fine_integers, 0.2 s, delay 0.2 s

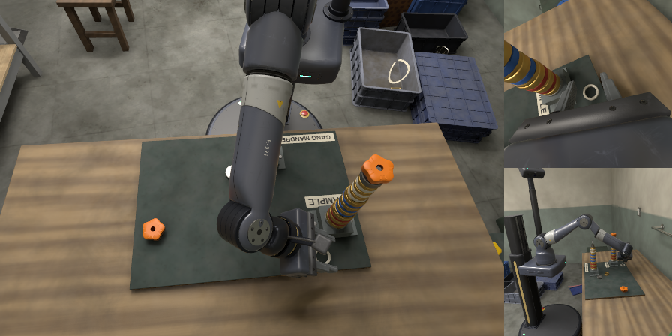R 652 180 65, -10 75 -65, 99 14 1, 48. Base. Camera 820 31 674, -47 -5 -88, -18 98 4
65215,18012,6501,-15729,-18116,-7340,4773,0,0,0

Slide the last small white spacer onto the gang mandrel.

64814,17659,4193,-15726,-18114,-7340,4773,7,-8,0
